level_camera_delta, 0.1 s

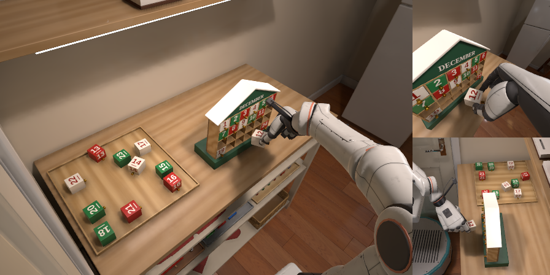R 253 686 707, -37 91 16, 47 4 88, 21, tips 21 38 176, 21 97 178, 9 64 89, -14 61 79, -31 59 72. Base. Camera 852, 4 71 71, 100 -6 0

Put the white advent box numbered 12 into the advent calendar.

R552489549506522501485t502525493i504476493m500500500r500500500l501500500
